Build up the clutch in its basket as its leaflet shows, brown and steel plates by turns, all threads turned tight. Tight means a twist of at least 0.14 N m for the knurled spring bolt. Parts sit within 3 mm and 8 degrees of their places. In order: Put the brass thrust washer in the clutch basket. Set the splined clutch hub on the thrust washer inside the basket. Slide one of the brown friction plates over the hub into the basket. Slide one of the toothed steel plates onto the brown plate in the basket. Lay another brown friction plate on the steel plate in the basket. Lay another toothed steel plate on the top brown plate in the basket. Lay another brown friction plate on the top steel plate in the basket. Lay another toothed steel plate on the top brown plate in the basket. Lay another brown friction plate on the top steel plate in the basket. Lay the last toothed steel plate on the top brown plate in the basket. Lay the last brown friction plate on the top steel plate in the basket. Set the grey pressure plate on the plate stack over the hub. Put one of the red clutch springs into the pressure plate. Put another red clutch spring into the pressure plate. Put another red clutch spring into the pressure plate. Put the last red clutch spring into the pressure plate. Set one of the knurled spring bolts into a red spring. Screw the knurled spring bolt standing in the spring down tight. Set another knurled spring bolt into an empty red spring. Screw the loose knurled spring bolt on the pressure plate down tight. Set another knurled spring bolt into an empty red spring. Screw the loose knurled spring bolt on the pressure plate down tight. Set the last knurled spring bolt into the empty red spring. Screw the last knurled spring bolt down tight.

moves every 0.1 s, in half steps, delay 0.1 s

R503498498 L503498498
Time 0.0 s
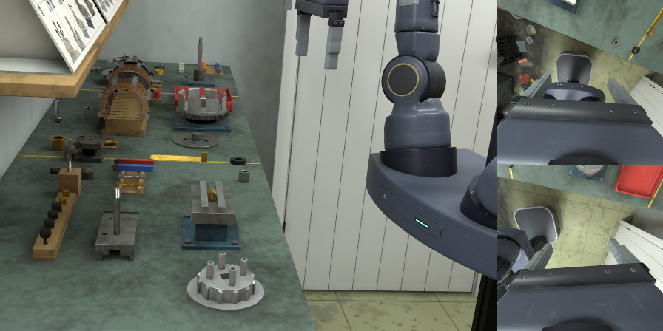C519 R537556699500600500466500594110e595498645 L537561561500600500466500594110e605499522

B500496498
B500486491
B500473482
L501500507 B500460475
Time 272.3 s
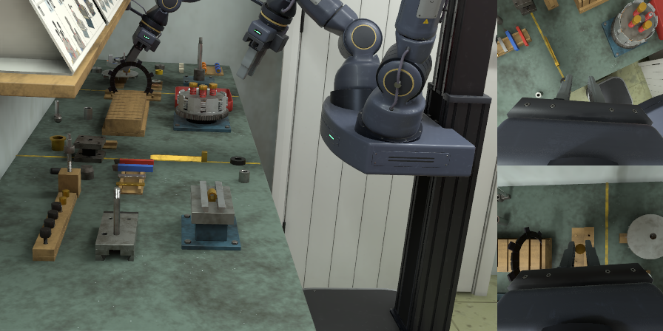C519 R424608748450586490481500598020e523529770 L507584634462591518542499591030e601500623

R580448449502476499500
R581458438499474498500
R579472432499472498500
R578482425500470500500
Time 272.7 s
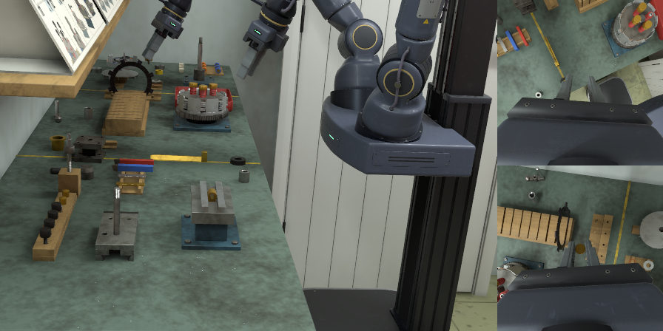C519 R441598736453586482465500594020e535516772 L507584634462591518542499591030e601500623

R579492419500468500500
R576498419499468498500e518488506
R576502419499468498500e514492504
R578504422500468500500e512492498
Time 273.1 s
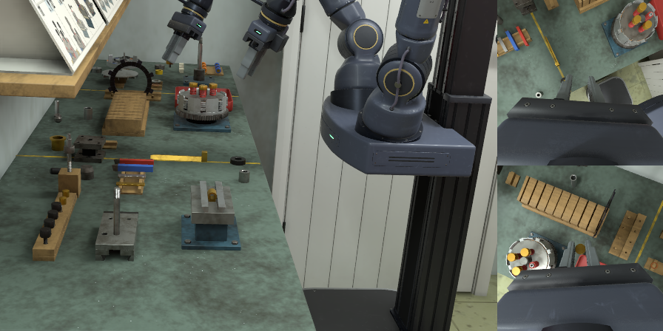C519 R458596719459586471444500583020e542512773 L507584634462591518542499591030e601500623

R579506426500470500500
R581510428500472500500
R571512441500478500500
R555510456500484500500
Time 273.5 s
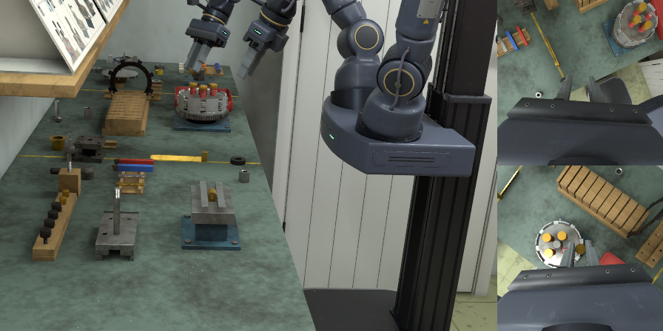C519 R475599703466586463427500568020e544509772 L507584634462591518542500591030e601500623

R534506475499490498500
hold
hold
R501498502
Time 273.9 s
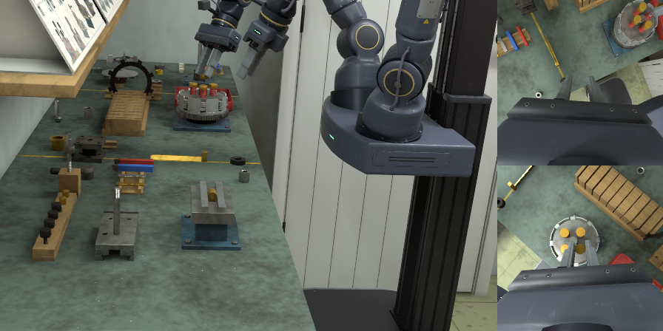C519 R480600698468587461423501564020e545509770 L507584634462591518542499591030e601500623

hold
R501504502
R500512500500500503500
R500518500
R500516500
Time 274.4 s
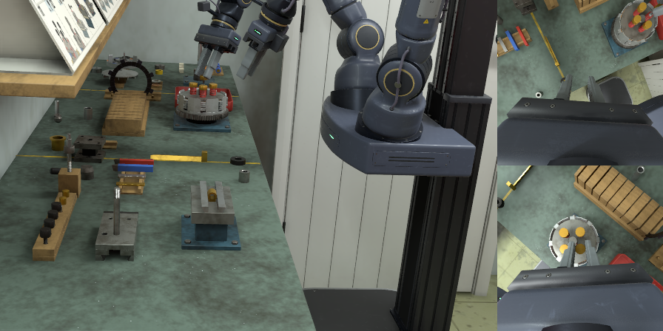C519 R480601698468586461423500564020e544509770 L507584634462591518542500591030e601500623

R501510502
R501504502
hold
hold
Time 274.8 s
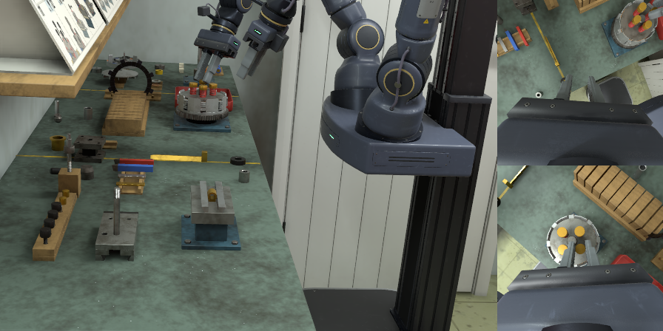C519 R480604698467586461423500564020e543510769 L507584634462591518542499591030e601500623

R503500500500500500510
R503500500500500500505
hold
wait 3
R503500500506478498500
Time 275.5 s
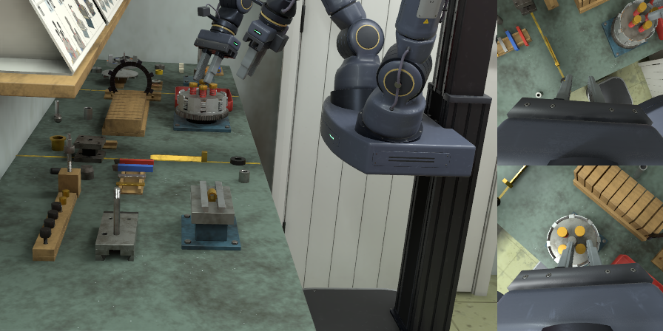C519 R480604698468586461423500564025e543510769 L507584634462591518542499591030e601500623

R506502501518442491500
R505502503526416487500
R505500503530404489500
R508500504533400497500
